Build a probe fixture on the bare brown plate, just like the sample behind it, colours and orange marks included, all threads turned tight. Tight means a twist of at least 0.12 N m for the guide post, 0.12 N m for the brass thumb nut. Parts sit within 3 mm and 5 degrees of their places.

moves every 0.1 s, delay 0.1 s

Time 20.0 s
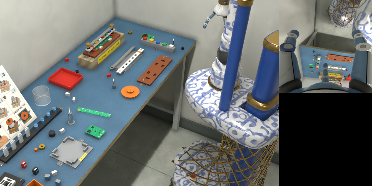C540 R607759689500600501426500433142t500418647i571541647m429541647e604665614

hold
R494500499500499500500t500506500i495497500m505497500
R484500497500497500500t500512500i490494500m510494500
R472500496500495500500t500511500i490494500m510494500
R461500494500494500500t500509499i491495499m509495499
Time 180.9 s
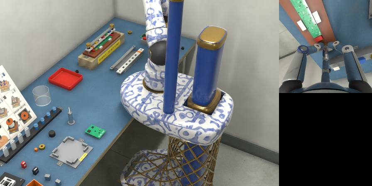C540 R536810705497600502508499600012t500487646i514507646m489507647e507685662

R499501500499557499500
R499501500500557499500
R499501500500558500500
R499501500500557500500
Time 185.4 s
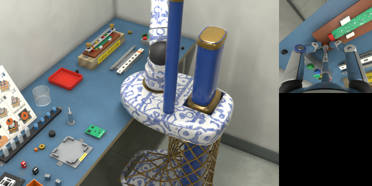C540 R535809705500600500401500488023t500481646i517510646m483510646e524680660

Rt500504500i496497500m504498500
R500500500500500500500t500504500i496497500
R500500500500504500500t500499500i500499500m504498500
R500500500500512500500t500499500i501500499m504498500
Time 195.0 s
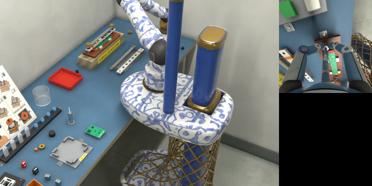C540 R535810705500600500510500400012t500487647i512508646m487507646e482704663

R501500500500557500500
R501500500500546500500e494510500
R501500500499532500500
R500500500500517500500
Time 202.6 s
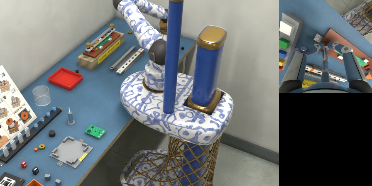C540 R535811705500600500445500417012t500486646i512508646m487507646e479708663

R500500500500511500500
hold
hold
R501499500500501500500t500507497i490494495m510494495
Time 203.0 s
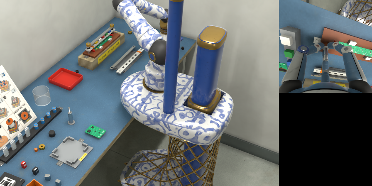C540 R535811705500600500432500426012t500487646i512508646m487507646e479708663

R501498500500503500500t500502499i497498498m504498498
Rt500499500i501500500m499500500
Rt500499500i501501500m499500500
Rt500498500i501501500m499501500
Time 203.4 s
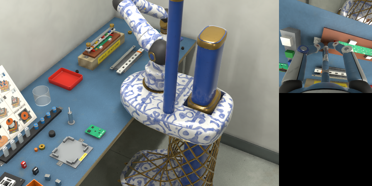C540 R535810705500600500430500428016t500485646i514509647m486508647e479708663

R500499500t500498500i502501500m498501500
Rt500495500i504502500m496502499
R500500500500493500500
R500500500500482500500t500496500e499499499
R500500500500468500500m499501500
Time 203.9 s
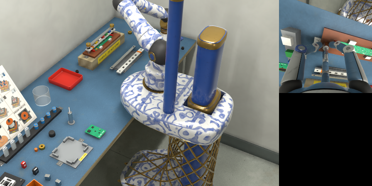C540 R535810705500600500436500423024t500480646i517511647m482510646e479708663

R499500500500454500500
R500500500501446500500e507490500
R500499500501443501500
R500500499500444500500
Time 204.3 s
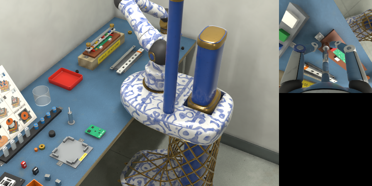C540 R535810705500600500499500400026t500479646i518511647m482511646e482704663

R500500499500444500500e510489500
R500500500500443500500
R500499500500443500500
R500499500500444501500e511489500
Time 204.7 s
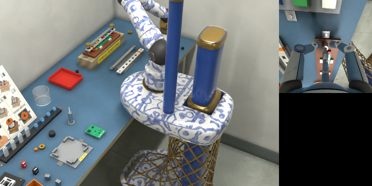C540 R535810705500600500573500432026t500479646i518511647m482511646e486698663

R500499500500443501500
R500500500500443500500
R500500500500444500500
R500499500500443501500
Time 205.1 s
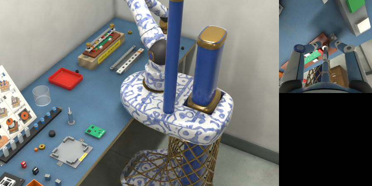C540 R535810705500600500600500508026t500479646i518511647m482511646e492693663

R500499500500443501500e516489499
R500500500500443501500
R499500500500444500500
R500500500500444500500
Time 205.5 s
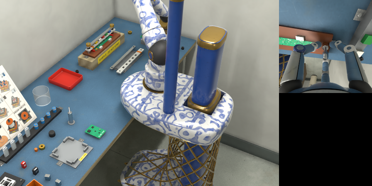C540 R535810705500600500562500579026t500479646i518511647m482511646e499689663

R500499500500443501500
R500499500500443501500e518491499
R500500500500444501500
R500500500500444500500
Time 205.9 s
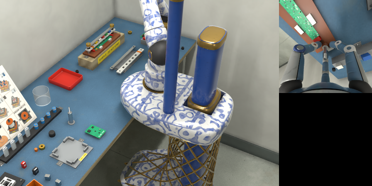C540 R535810705500600500483500598026t500479646i518511647m482511646e507685662

R501499500500444500500
R500499499500443501500
R500500500500444501500
R500500500500450500500t500504500i495497499m503498500
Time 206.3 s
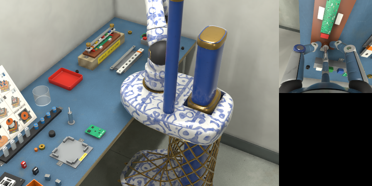C540 R535810705500600500416500554026t500479646i518511647m482511646e516682661

R499501500500460500500
R499501500500475500500t500504501i495497500e506500500
Rt500504500i496497500m503498500
R500500500500500500500t500505500i501500500m503498500
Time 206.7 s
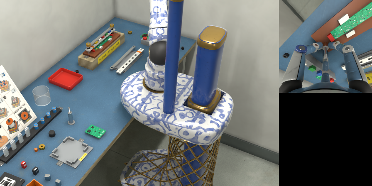C540 R535811705500600500400500507018t500483647i514509647m484509646e520681661

R500500500500504500500t500505500i501500500m503498501
R500500500500512500500t500500499m504498501
R500500500500523500500t500499499m504498500
R500501499500536500500t500504499i497498499m503499499
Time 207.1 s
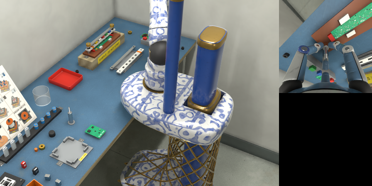C540 R535810705500600500402500519016t500485647i515508647m487507647e518681661

R500501499500547500500t500509497i491496496m506496496
R500500499500553500500t500513495i487493493m511492493e479506502
R499500500500554500500t500513494i486492492m513489491
R499500500500554499500
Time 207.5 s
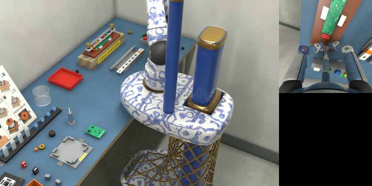C540 R536811705500600500436500577013t500486647i513508646m489508647e510684662

R500500500500554500500m512490492
R500500500500554500500i488492493
R500500501500555500500
R500500501500555499500
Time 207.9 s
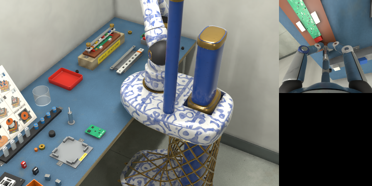C540 R535811705500600500511500599012t500486647i513507646m489508646e503687663

R500500501500555499500e479512502
R500500501500555500500
R500500501500555500500
R500500501500555500500m512489492
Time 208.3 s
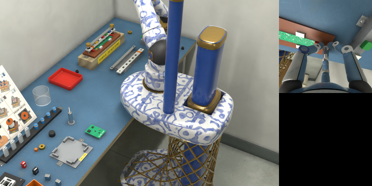C540 R535811705500600500579500561012t500486647i513507646m488507646e495691663

R500500501500554499500e483514501
R500500501500555499500
R500500501500555499500
R501500501500550500500i487495493m510487492
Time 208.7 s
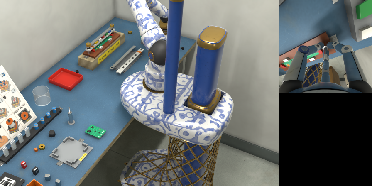C540 R535811705500600500599500486012t500486647i514505646m489509646e489697663

R501500501500542500500e490511501
R501500501500532499500i486498494m508483492
R501500500500522499500i486501494m507482491
R501500500500513500500
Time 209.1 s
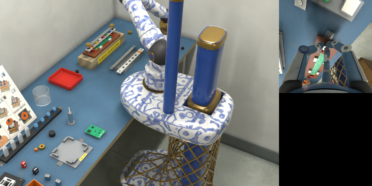C540 R535811705500600500576500435012t500486647i514502645m491511646e485700663

R501500500500506500500i487504495m507480491
hold
Ri487505496
hold
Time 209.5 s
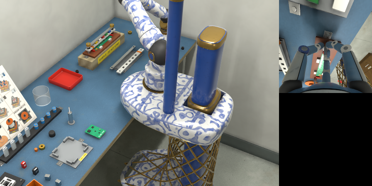C540 R535811705500600500571500430012t500486647i513502645m491511646e485700663

Rt500506497i494500498m505493496
R500499500t500501500i500499500m501500500
Rt500499500i501499500m499500500
Rt500499500i502500500m498500500
Rt500498499m498500499
Rt500498499i503501499m497500499
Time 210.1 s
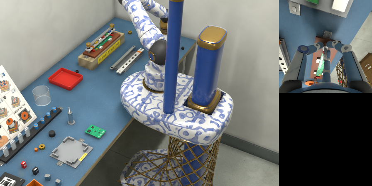C540 R535811705500600500571500429017t500484647i515504646m489513646e485700663

Rt500494499i504504500m493501500
Rt500495500i503505501m493499501
Ri502505501m495498501
Ri501504501
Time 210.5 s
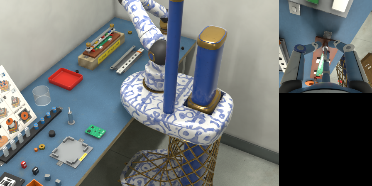C540 R535811705500600500571500429026t500478647i518508646m483512646e485700663

hold
R500499500
hold
R500499500
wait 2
R500501500t500502500i498500500m501499500
R499502501t500505498i494497498m505496498
